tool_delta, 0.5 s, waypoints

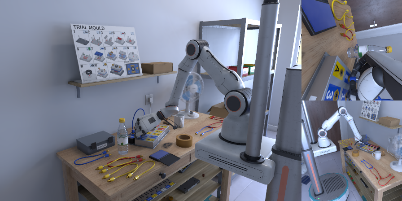R -82 596 1353, -53 74 41, -67 -7 -74, 0, tips 19 52 153, 26 80 156, 9 64 89, -14 61 79, -31 59 72. Base. Camera 641, 0 25 97, 100 0 0

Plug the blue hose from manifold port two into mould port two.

R500500499501501500500t509528484i507469480m500500500r500500501l501500501 B500500500
